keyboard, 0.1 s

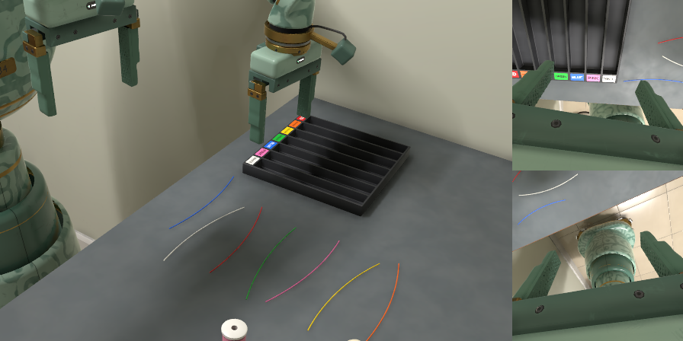R -178 354 698, 0 100 0, -69 0 -73, 102. L 58 490 880, -1 100 -2, -64 -2 -77, 104. Camera 579, 2 55 83, 100 -4 0

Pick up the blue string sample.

R> d4 f7 w1 e4 x7 L> d1 r2 s2 k2 e1 j1 x5
